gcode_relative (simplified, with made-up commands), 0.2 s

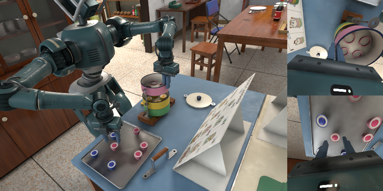R 409 -276 68, 1 1 -100, 91 43 1, 47. L 493 47 191, -1 0 -100, -100 0 1, 4. Base. Camera 899 -582 667, -55 61 -57, 79 61 -11

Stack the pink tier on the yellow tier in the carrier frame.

T2 G91 G1 X0.2 Y0.0 Z-4.1 A0.0 B0.0 C0.0 S0.3
